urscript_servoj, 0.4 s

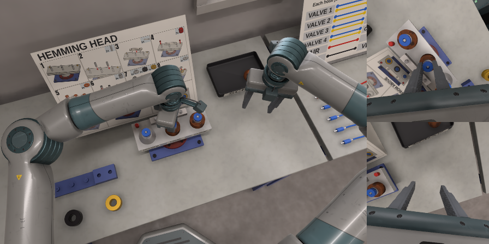R joints 115 65 -102 107 -77 98 -112, 538 -417 183, 0 0 -100, -43 -90 0, 70. L joints 98 -2 -85 83 97 -96 -31, 557 -142 148, 0 0 -100, -89 45 0, 26. Torso joints 642. Base. Camera 233 -95 959, 37 -9 -93, -24 -97 0
servoj([2.0152, 1.1299, -1.7741, 1.8647, -1.3378, 1.7049, -1.9617]) # right
rq_move(117) # right
servoj([1.7108, -0.0343, -1.4750, 1.4466, 1.6912, -1.6730, -0.5419]) # left
rq_move(202) # left
set_torso([0.642])
set_base([0.000, 0.000, 0.0000])

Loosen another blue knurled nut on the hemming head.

servoj([2.0160, 1.1299, -1.7738, 1.8646, -1.3371, 1.7059, -1.9615]) # right
servoj([1.7427, -0.0329, -1.5162, 1.4447, 1.7286, -1.6380, 0.4367]) # left
rq_move(214) # left
set_base([0.000, 0.000, -0.0002])
